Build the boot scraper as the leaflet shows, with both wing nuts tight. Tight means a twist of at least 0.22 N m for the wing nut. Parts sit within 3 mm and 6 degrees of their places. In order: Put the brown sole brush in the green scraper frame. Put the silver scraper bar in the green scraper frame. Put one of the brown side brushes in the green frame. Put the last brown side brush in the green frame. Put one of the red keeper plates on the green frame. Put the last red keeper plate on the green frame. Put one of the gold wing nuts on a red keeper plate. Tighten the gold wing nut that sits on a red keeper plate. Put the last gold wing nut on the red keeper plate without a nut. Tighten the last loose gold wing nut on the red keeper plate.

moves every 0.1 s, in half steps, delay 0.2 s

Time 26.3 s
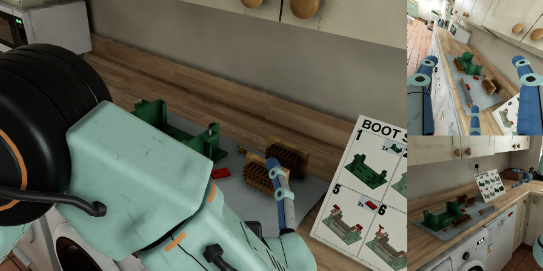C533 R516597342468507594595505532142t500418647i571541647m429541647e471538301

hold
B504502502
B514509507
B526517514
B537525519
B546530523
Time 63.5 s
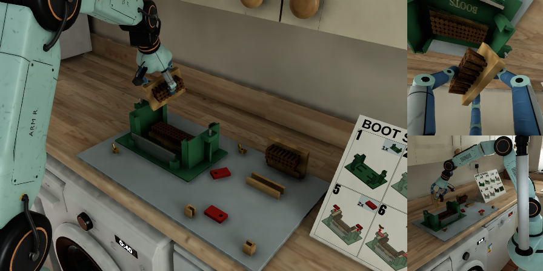C533 R469615496510590542432476569059t500458648i529519647m470520647e442534388

R472518528472480512500
R486514514484488508500
hold
hold
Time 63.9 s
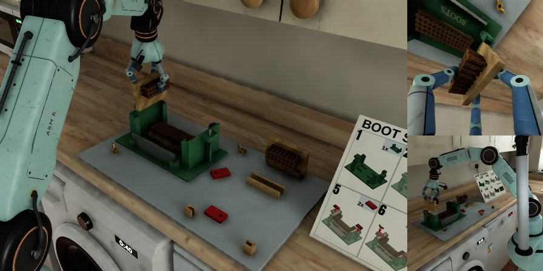C533 R462619502497597522423484561059t500458648i529519647m470520647e444545403

hold
hold
hold
hold
hold
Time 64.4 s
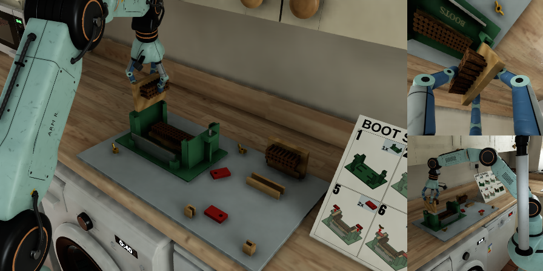C533 R462619502497597523423483561059t500458648i529519647m470520647e444546403

hold
R496502500500502504500
R492506502502502506500
R494508502502500504500
R498508500
R500510500
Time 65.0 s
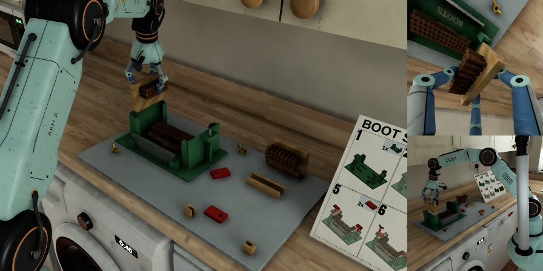C533 R461620502494597523424481562059t500458648i529519647m470520647e444546403

R500512500
R494508500
R492504500
R494504500498500502500
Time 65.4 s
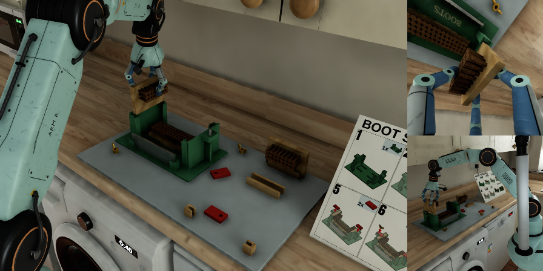C533 R461622502494597524424480562059t500458648i529519647m470520647e444546404

R500506502496500504500
R504510504496500504500
R504512506496500504500
R502508504
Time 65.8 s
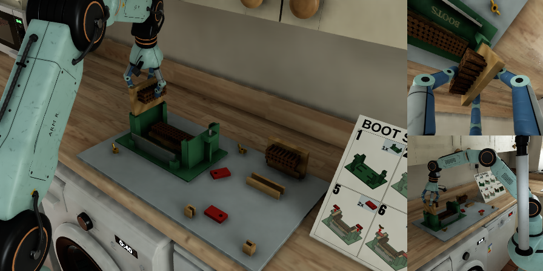C533 R460623503492597522424480562059t500458648i529519647m470520647e445548405

R502502500
hold
hold
hold
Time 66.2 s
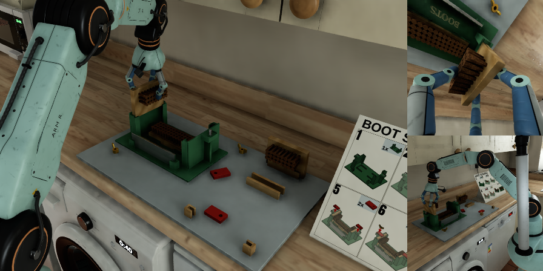C533 R461625503491597520424480562059t500458648i529519647m470520647e445549406

R500510500498500500500
R500522500
R500534502
R500540502
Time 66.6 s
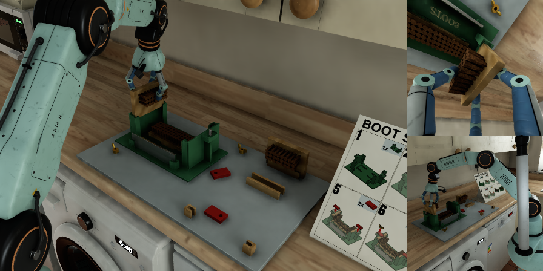C533 R461627503491598520424480562059t500458648i529519647m470520647e445549407

R500540500
R498534500
R498522500
R498512500
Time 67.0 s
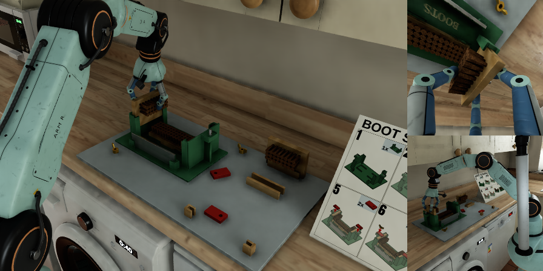C533 R461636503491598520424480562059t500457648i529518647m470520647e446552409

hold
R500502500
hold
hold
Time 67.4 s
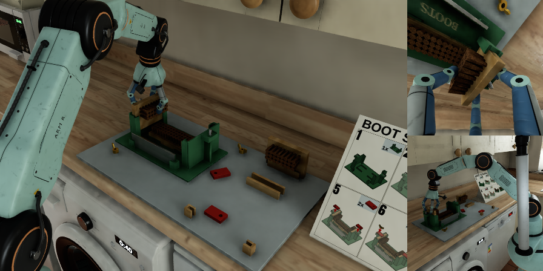C533 R460638503491598520424480562059t500457648i529518646m470520647e446552409

Rt500502498i510506500m490506500
Rt500503498i514508502m486508502
Rt500505497i515508501m485508501
Rt500506497i515508500m485508500
R498500502t500507498i515509499m485509499
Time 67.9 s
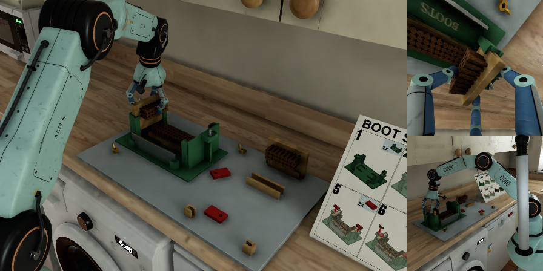C533 R461638503491598520424480562077t500457646i541525648m458526648e446552409

Rt500508500i513507499m488507499
Rt500509501i509505499m492505499
Rt500509503i506503500m496503500
Ri503502500
